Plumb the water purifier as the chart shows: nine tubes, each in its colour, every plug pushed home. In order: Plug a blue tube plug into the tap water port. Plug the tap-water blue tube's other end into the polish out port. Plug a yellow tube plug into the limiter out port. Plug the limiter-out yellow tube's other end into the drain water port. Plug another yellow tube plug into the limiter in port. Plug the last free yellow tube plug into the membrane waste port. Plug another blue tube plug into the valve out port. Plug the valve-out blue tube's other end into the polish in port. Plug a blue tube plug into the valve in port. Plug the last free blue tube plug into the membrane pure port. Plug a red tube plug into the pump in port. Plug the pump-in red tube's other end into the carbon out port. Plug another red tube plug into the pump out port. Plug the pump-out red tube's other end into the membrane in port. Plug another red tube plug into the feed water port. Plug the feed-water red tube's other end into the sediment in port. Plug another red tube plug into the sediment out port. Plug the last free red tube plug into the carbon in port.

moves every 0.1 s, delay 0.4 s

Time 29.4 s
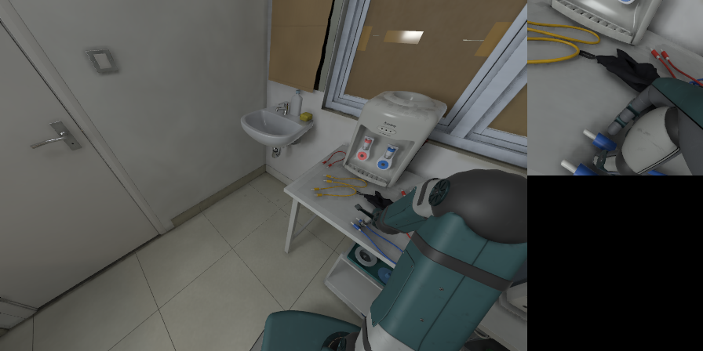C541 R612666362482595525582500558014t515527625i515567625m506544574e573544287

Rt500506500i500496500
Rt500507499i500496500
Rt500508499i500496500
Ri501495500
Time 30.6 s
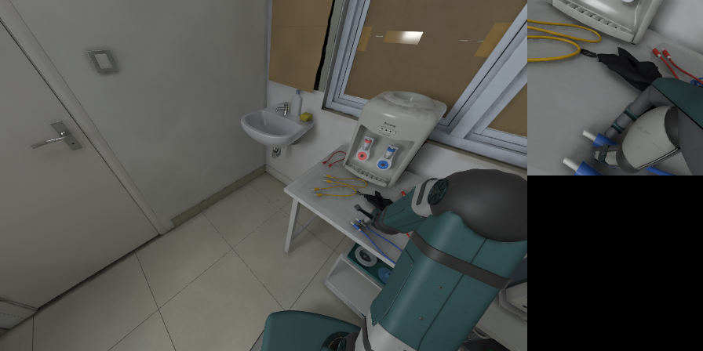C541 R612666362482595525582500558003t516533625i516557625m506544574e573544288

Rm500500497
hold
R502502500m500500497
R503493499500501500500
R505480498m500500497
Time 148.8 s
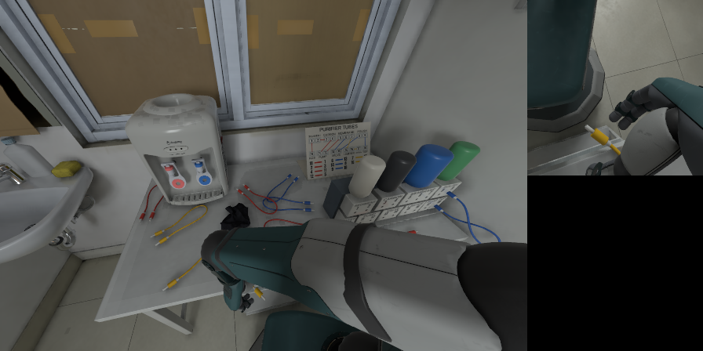C541 R495642291553577536450563440053t515514624i521582625m504583625e541533255

R497509499500505498500t500502500i500497500m500496500
R498510500500505498500t500497501m500499501
R499510501500505499500t501510498i500492498m500498499
R500511502500505499500t500499500i499500500m500500501
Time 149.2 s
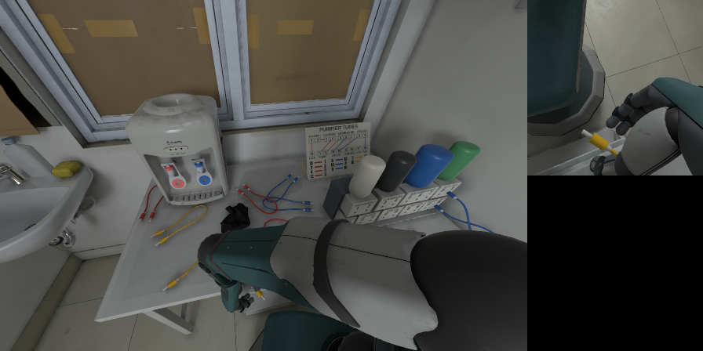C541 R494646290558575532448564443037t515522624i521572625m504575625e536533258

R501511503500505499500t500507498i500496499m500497499
R503512506500505499500t499496501i500504501m500499500
R505513508500505499500m500499500
R505512508500504500500
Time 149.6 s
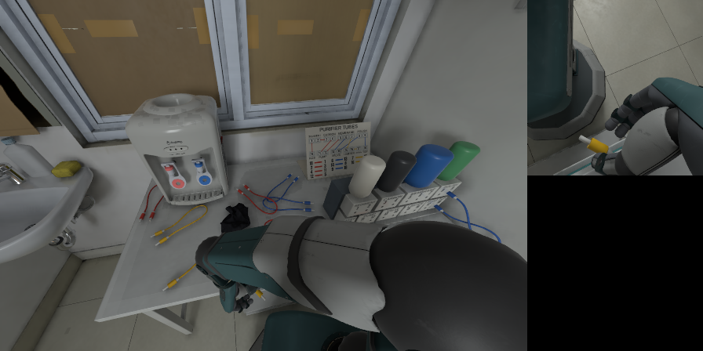C541 R493650290562574527446565448029t515526624i521568625m504571625e532535260

R503509506500503500500
R502504503t500499500
hold
hold
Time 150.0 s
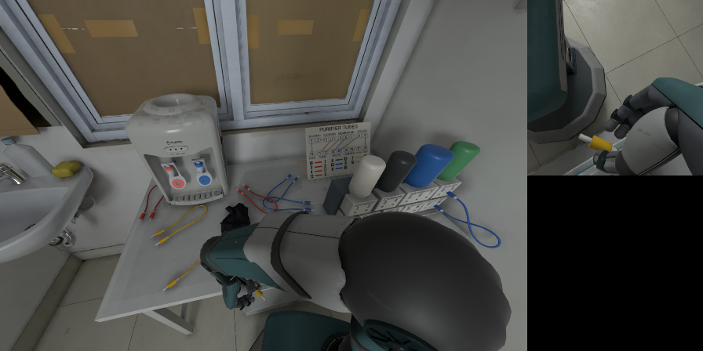C541 R494655292565572522443566452027t515526624i521568625m504569625e527536264

hold
R500500500499500499500
R501501501499500498500t500505500i500496500m500495500
hold
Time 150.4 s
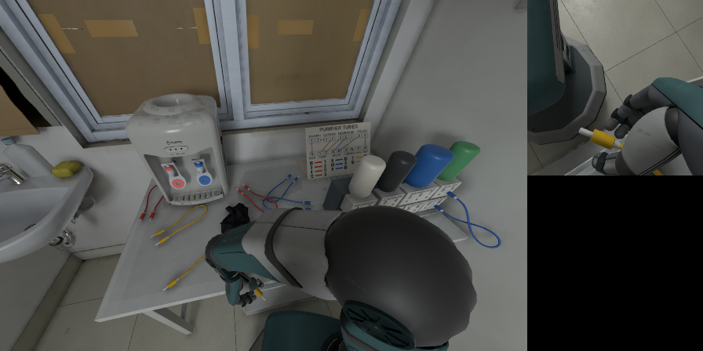C541 R495657294566572520442566453030t515525624i521569625m504569625e526537266

Ri500495500m500495500
Rt500504500i500495500m500495500
Ri500495500m500495500
Rt500504500i500495500m500495500
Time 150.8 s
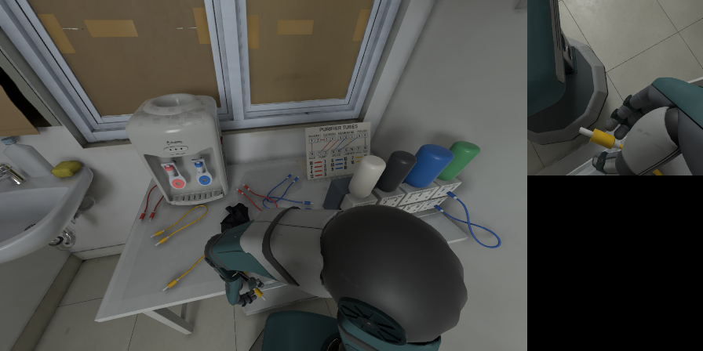C541 R495658294567572520443567453025t515527624i521567625m504567625e525537266

Rt500504500i500495500m500495500
Rt500504500i500495500m500495500
Rt500499500i500500499m500495500
Rt500504499i500497499m500499499
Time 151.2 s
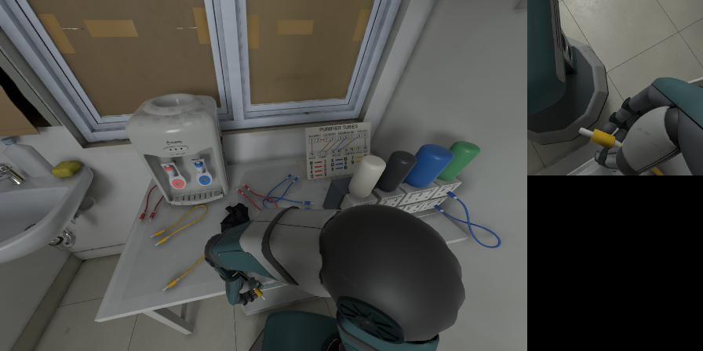C541 R495658294567572520443567453015t515531624i521561625m504561625e525537266

Rt501509497i500495498m500499498
Rt501508498i500497499m500500499
Ri500496499m500498499
hold
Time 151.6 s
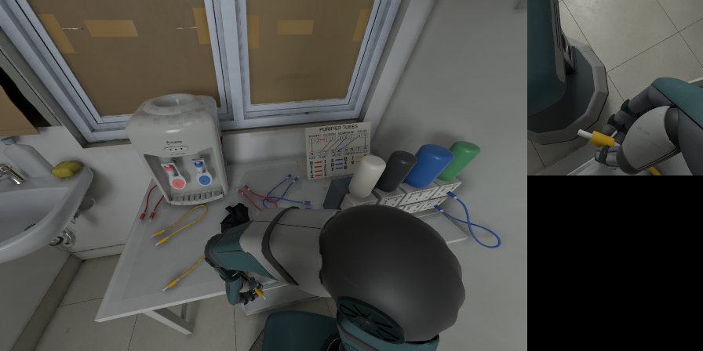C541 R495658294567572520443567453011t515531625i521559625m504556626e525537266

hold
hold
R500488499t501509498i499493498m500497499
R500474498t501512496i499492497m500496498
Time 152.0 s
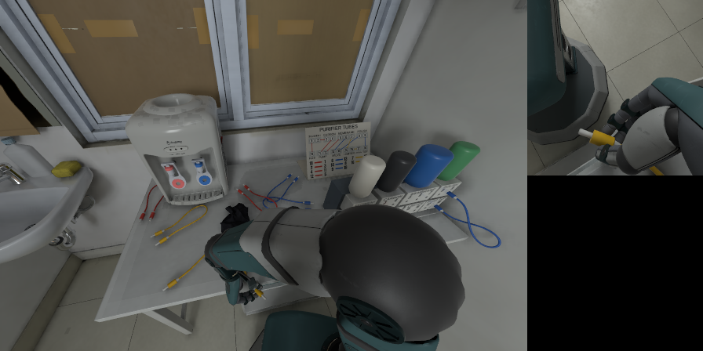C541 R495658294567572520443567453010t515534624i522559625m504558625e525537266

R499460498501501500500i499491497
R497451499501503500500t501513496m501495498
R496448500502505500500t502515495i499490496
R496447501502508500500t502516495i499489496m500495498
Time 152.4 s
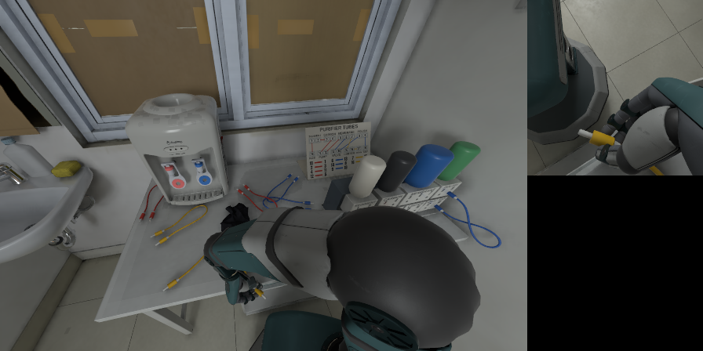C542 R495654294567572520443567453009t515534624i521558626m504557625e527537265

R495447502503511500500
R495447502503512501500
R495447502503513501500
R496446503503514501500
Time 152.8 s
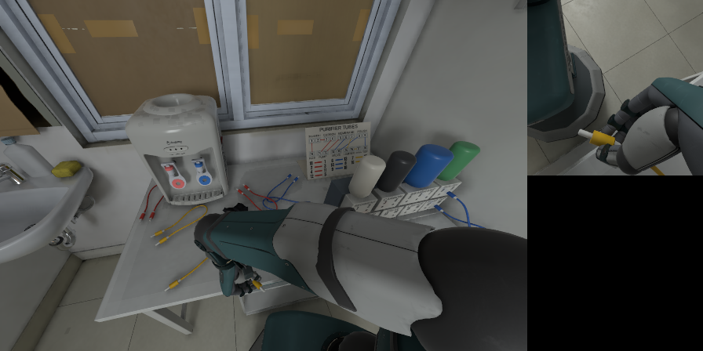C541 R494636293567572518440567456009t515534624i521558625m504557625e538533258

R499446504503515500500
R507449505501517498500
R522458507499520495500
R538470509496522492500
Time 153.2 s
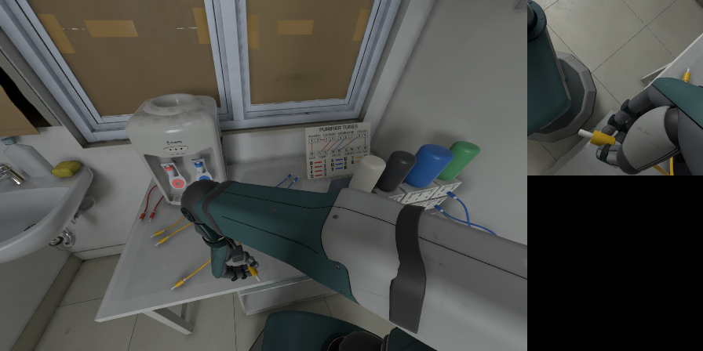C541 R492611294569572509432568472008t515534624i521558625m504557625e546532253

R549487510493523490500
R554501509490524490500
R556509508489525491500
R556512508488526492500
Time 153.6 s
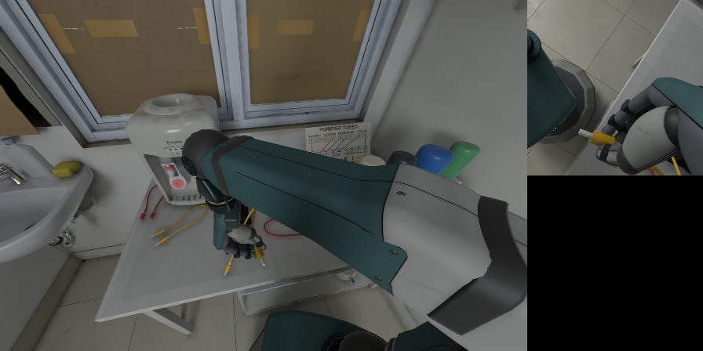C541 R499591297571569491430571491008t515534624i521558625m504557625e550532250

R556512507489528494500
R556512506490530496500
R557510503493532497500
R557510502495533498500
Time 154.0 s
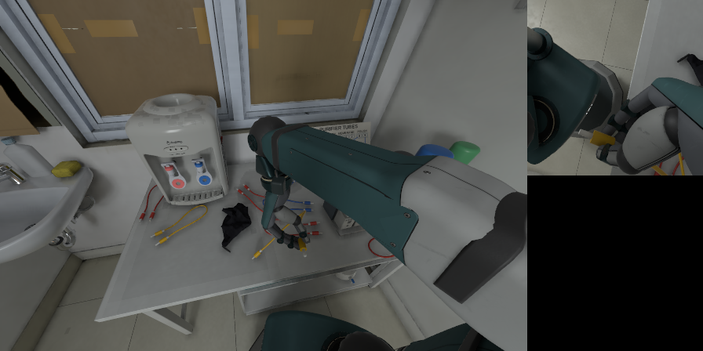C541 R524591300569556455439579504008t515534624i521558625m504557625e551532248

R558509501497533499500
R559508500499533499500
R558507499501532498500
R556507498502529497500
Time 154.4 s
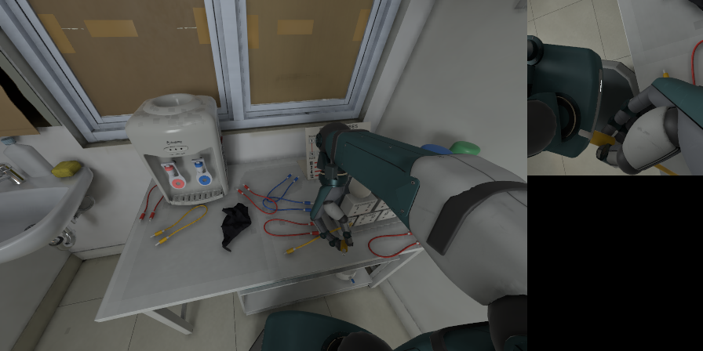C541 R550595301542546421447583520008t515534624i521558625m504557625e549532250

R547506498502523497500
R534504500501516498500
R517503502500508498500
R504502503500502499500
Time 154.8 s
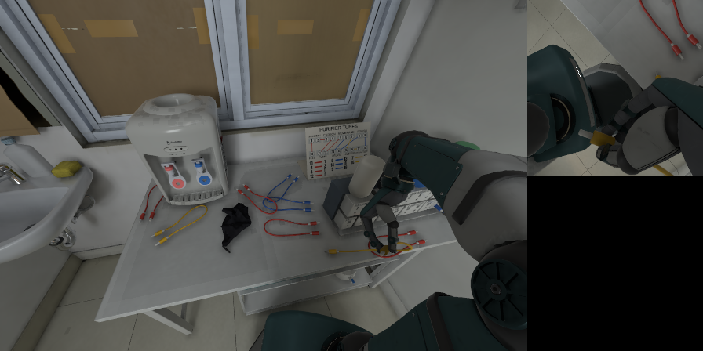C541 R575598299500544410463583541008t515534624i521558625m504557625e551532255

hold
hold
hold
hold
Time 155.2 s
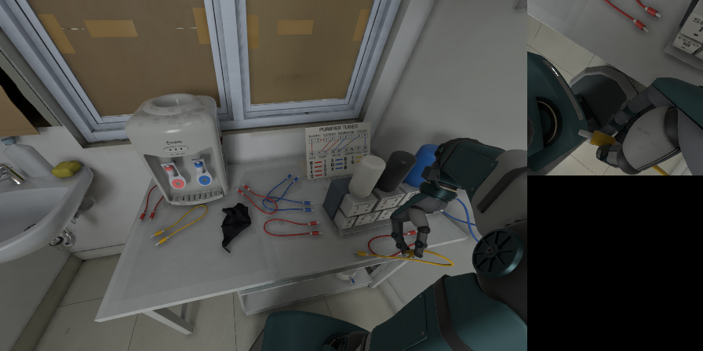C541 R588600298482545413475583549008t515534624i521558625m504557625e556533260

R499500500
hold
hold
hold
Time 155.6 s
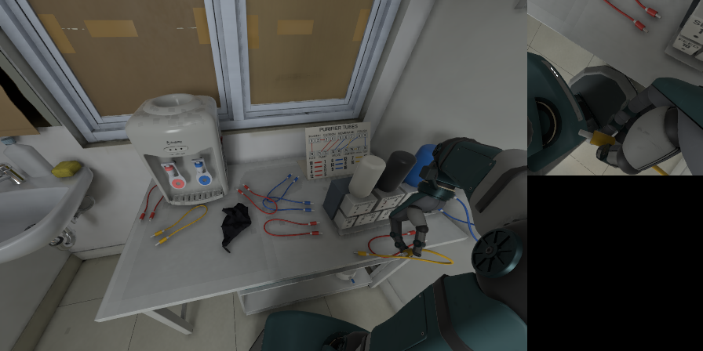C541 R587600299482546413474583549008t515534624i521558625m504557625e556533260

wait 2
B499500499
B494500491
B485500479
B475501465
B466501453
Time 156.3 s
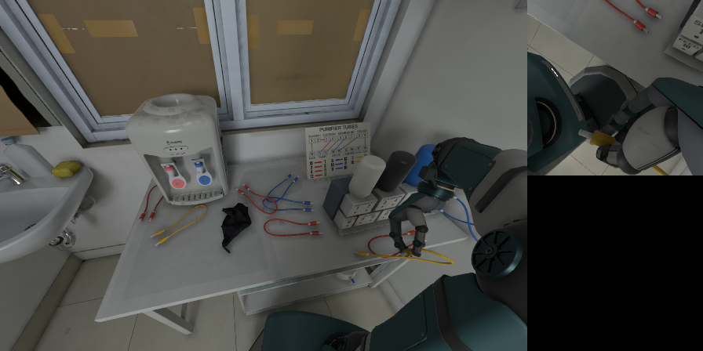C541 R587600299483546413474584549008t515534624i521558625m504557625e556533260

R501499499 B459502443
B453503435
B449503429
R500500499 B447504427
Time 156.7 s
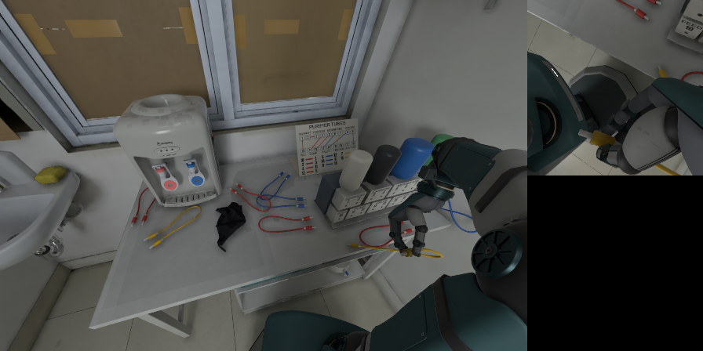C542 R587600299483545413474584549008t515534624i521558625m504557625e556533262

B445504424
B446504426
B449503430
B454503436
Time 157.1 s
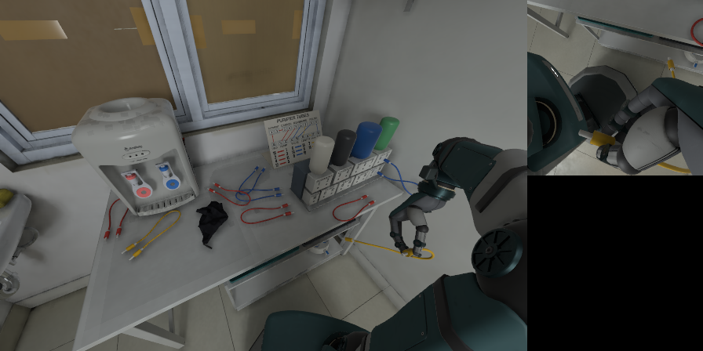C541 R587600299482546413474583549008t514534624i521558625m504557625e556533263

B460503444
B467502455
B475501469
B485501481
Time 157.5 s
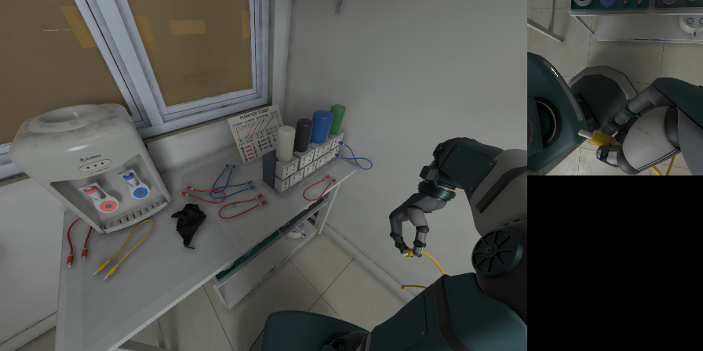C541 R587600299482546413474583549008t514534624i521558625m504557625e556533263

R499500502 B495501491
B506501491
R499500501 B516500481
B527500466
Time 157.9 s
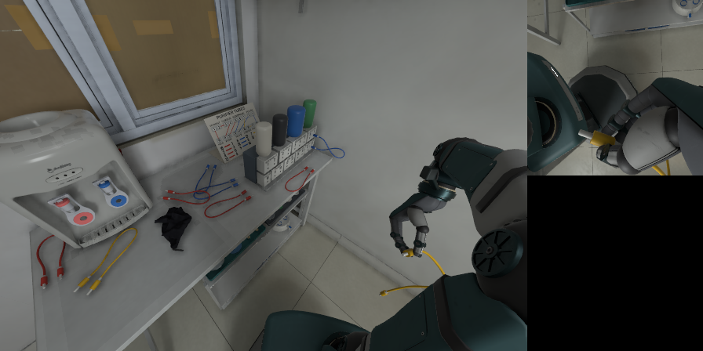C541 R587600299482546413474583549008t514534624i521558625m504557625e556533261

B536499454
B545498443
B552497435
R501500500 B558496429
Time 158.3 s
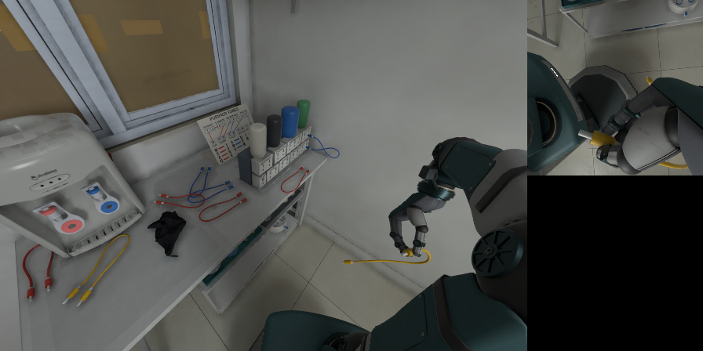C541 R587600299483546413475583549008t514534624i521558625m504557625e556533259

B563496424
R501500500500501500500 B565495422
B566495420
B565495422
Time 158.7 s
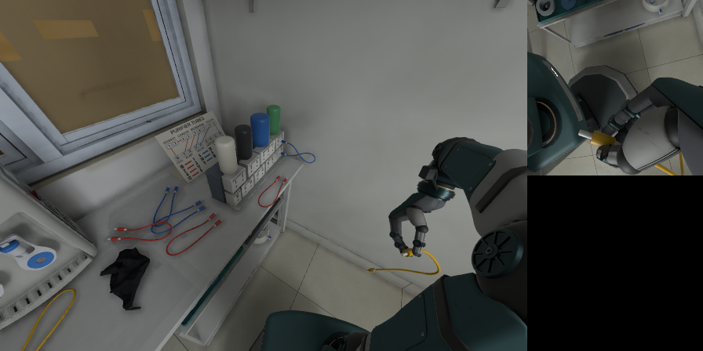C541 R587600299483546413475583549008t514534624i521558625m504557625e555533257

B564495425
B559496431
B552496439
B545497448
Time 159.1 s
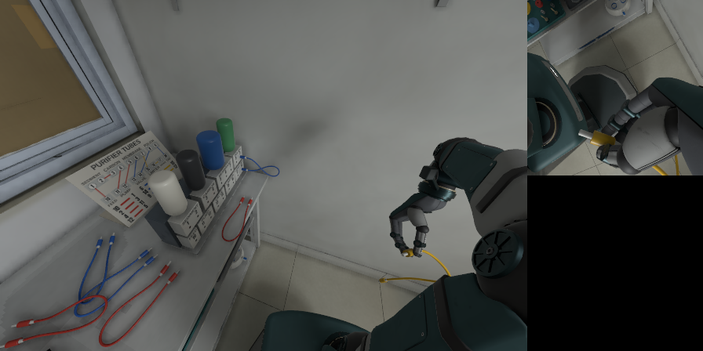C541 R587600299482546413475584549008t514534624i521558625m504557625e555533256

B537498459
R499500500 B527498471
B516499481
B506499495
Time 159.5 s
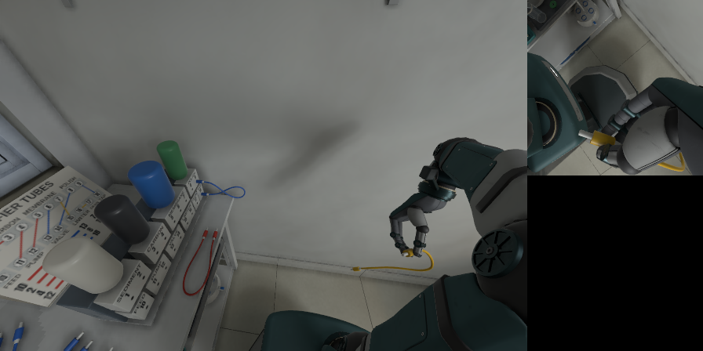C541 R587600299482546413475584549008t514534624i521558625m504557625e555533257

R499499499500499500500 B501499509
B500499524
R499500501 B500499539
B500499552
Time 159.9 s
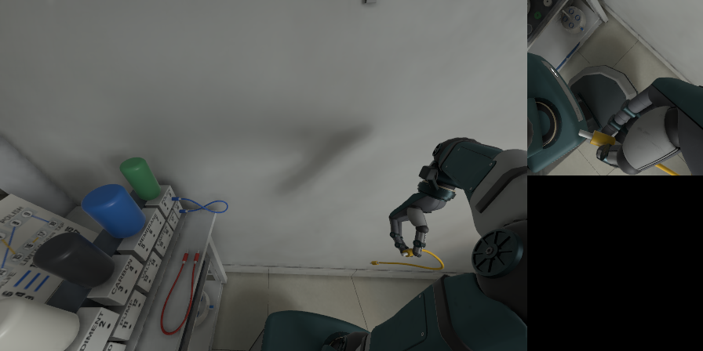C542 R587600299482545413475584549008t514534624i521558625m504557625e556533259

B499499562
R499500501 B499499569
B500499571
B501499570
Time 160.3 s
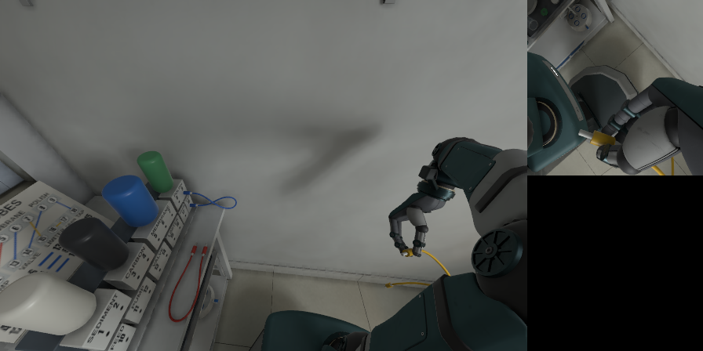C542 R587600299482545413474584549008t514534624i521558625m504557625e556533260

B501499566
B500499556
B500499544
R501500499 B500499529
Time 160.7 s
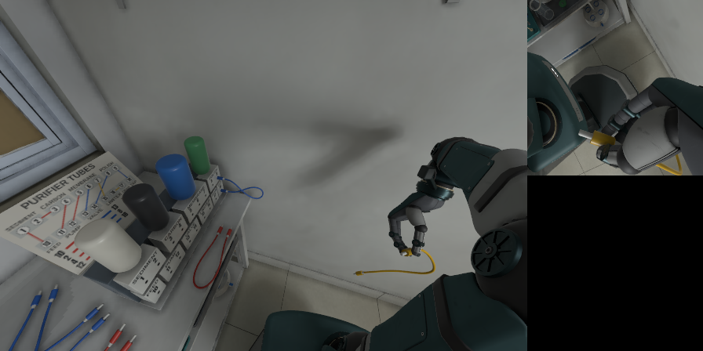C541 R587600299483545413475584548008t514534624i521558625m504557625e557533260

B500499514
hold
hold
hold
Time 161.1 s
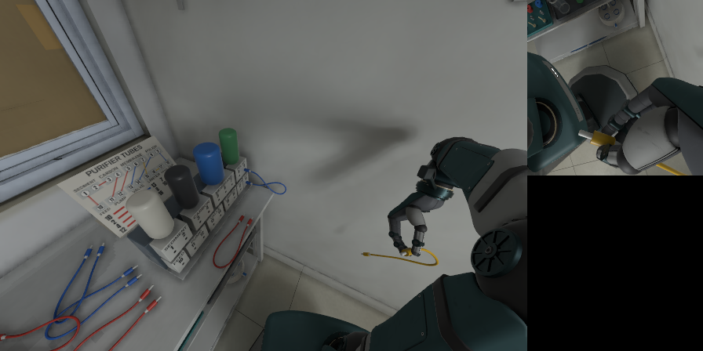C541 R587600299483545413474584548008t514534624i521558625m504557625e556533260

hold
B500500500
hold
hold
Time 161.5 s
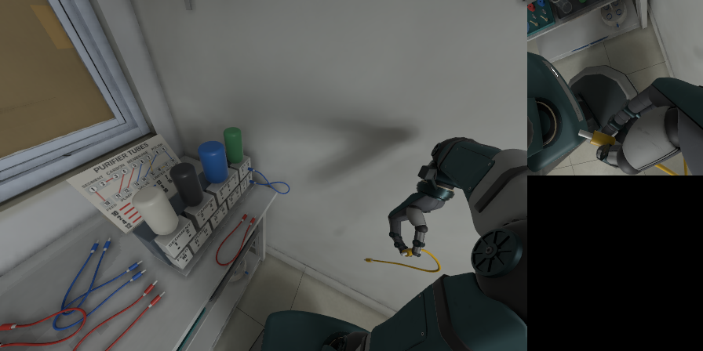C541 R587600299483545413474584549008t514534624i521558625m504557625e556533260

hold
hold
hold
hold
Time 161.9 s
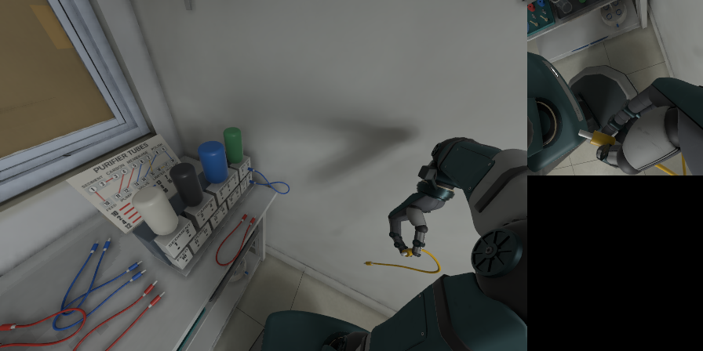C541 R587600299483545413474584549008t514534624i521558625m504557625e556533260

hold
hold
hold
hold
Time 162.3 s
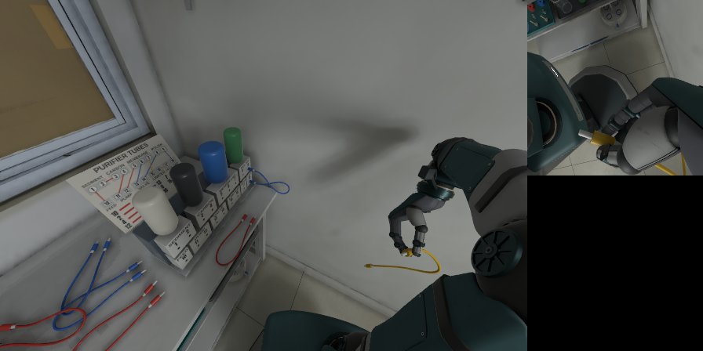C541 R587600299483545413474584549008t514534624i521558625m504557625e556533260

hold
hold
hold
hold
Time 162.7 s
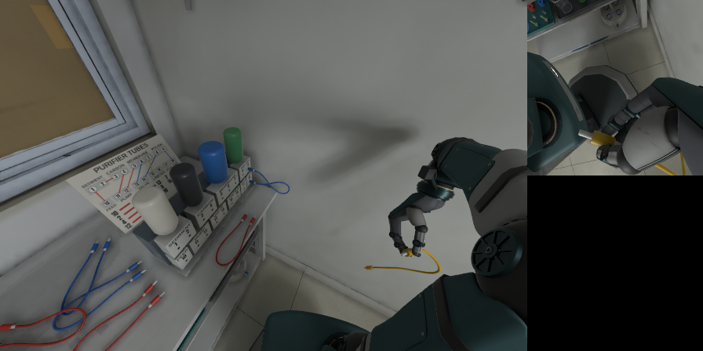C541 R587600299483545413474584549008t514534624i521558625m504557625e556533260

hold
hold
hold
hold
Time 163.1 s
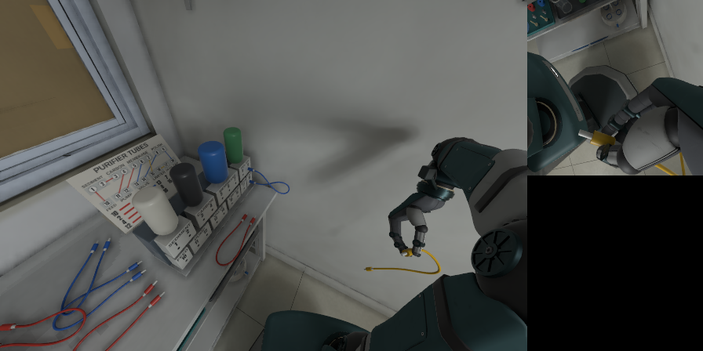C541 R587600299483545413474584549008t514534624i521558625m504557625e556533260

R489501508501501495500
R477502518502502490500
R466503527503504486500
R460504533505507485500
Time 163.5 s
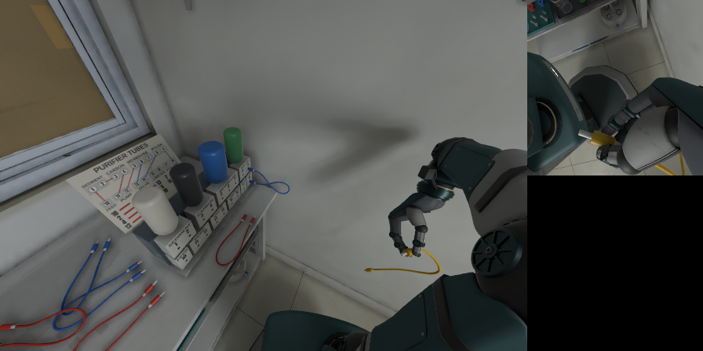C541 R587600299483545413474584549008t514534624i521558625m504557625e556533260

R457504535508509485500
R457504535510511486500
R458505535511513488500
R459505536512514490500
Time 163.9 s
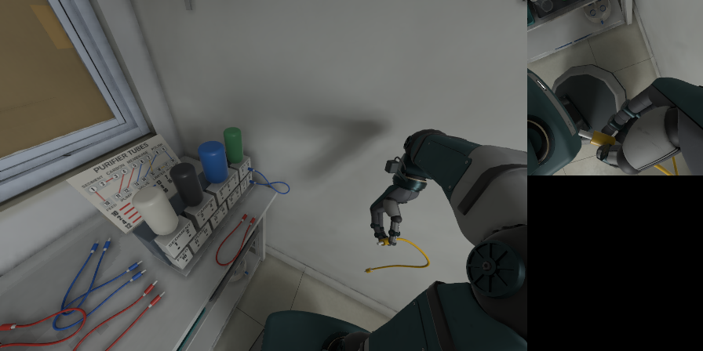C541 R576601308486550415490585552008t514534624i521558625m504557625e553533258

R460504535513516493500
R460504535514518495500
R459504535514519497500
R458505535514519499500
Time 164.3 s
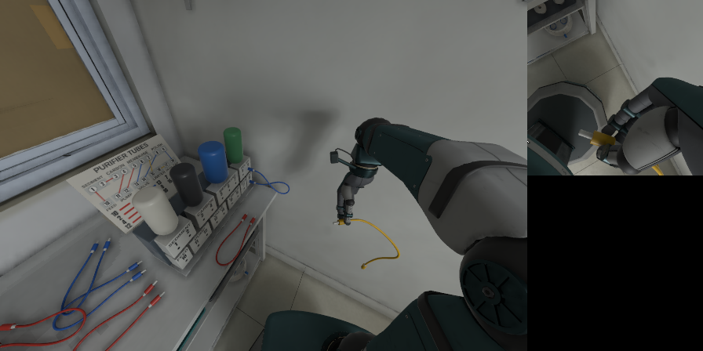C541 R556604324485564425515577562008t514534624i521558625m504557625e550532257

R457505535514520501500
R456505535514521503500
R457509534513521505500
R458514533511519506500
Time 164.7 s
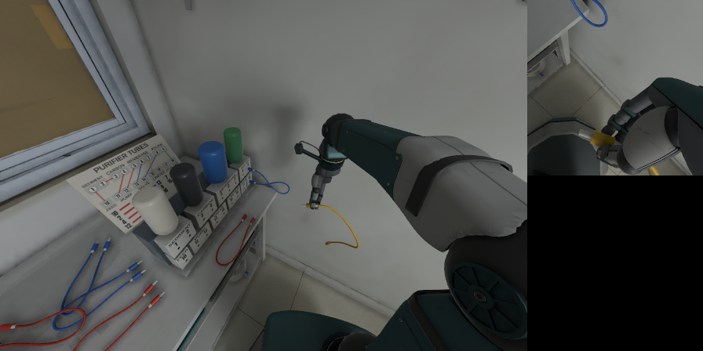C541 R537606340473578444537562569008t514534624i521558625m504557625e549533259

R460521531509516507500
R463529528508512506500
R470537523505507504500
R476543519503503503500
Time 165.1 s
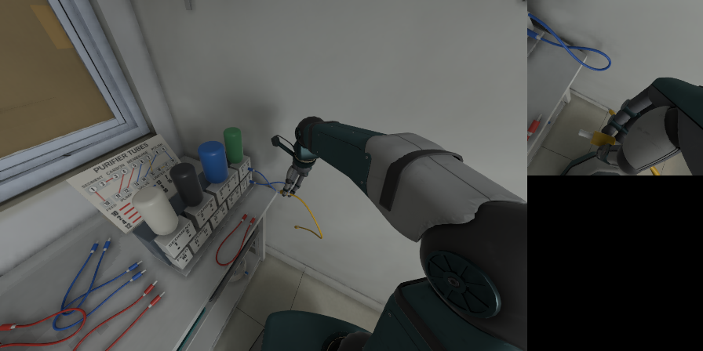C541 R519609356456584469554552566008t514534624i521558625m504557625e547533264

R479546516502499501500
R479546515501497500500
R478542516501497500500
R477536517501497500500
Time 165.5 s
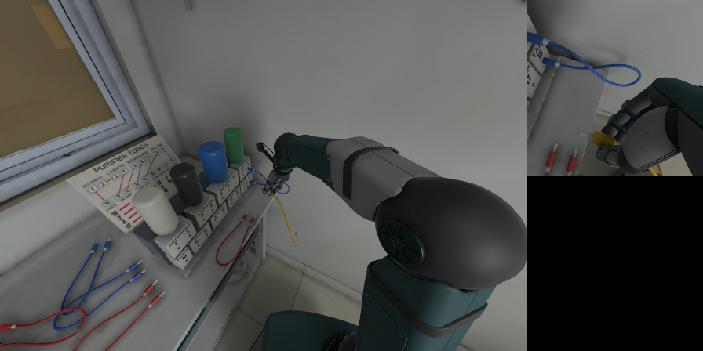C541 R504623367446583483559551562008t514534624i521558625m504557625e542536274

R479527517501498500500
R482519516500498500500
R486513513
R490509509501499500500
